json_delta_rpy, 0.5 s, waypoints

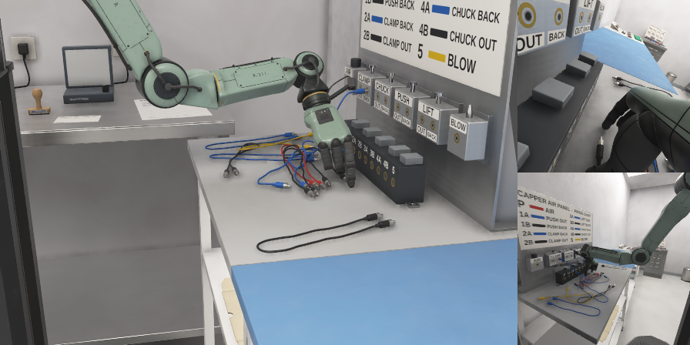R 654 -30 19, 24 -3 -97, -9 -100 1, 47, tips 17 8 148, 20 94 150, 8 54 76, -13 52 67. Base. Camera 219 -1326 477, 17 93 -32, 98 -18 -1

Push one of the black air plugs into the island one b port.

{"arm": {"position": {"x": 0.0, "y": -4.0, "z": -10.0}, "rotation": {"roll": -2.0, "pitch": 0.4, "yaw": -0.5}, "grip": 0.25, "thumb": {"thumb_x": 2.3, "thumb_y": 10.8, "thumb_z": 0.7}, "index": {"index_x": 0.0, "index_y": 0.3, "index_z": 0.1}, "middle": {"middle_x": 0.0, "middle_y": 0.0, "middle_z": -0.1}, "ring": {"ring_x": 0.0, "ring_y": 0.0, "ring_z": 0.4}}}
